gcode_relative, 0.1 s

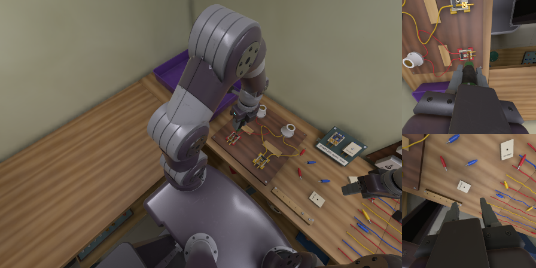R 422 -250 172, 1 0 -100, 59 -81 1, 52. L 359 196 164, -1 0 -100, -96 28 1, 30. Base. Camera -14 46 749, 34 34 -88, 71 -70 0

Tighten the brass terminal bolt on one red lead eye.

T2 G91 G1 X0.6 Y-0.4 Z0.0 A0.1 B0.0 C-11.8 S20.6
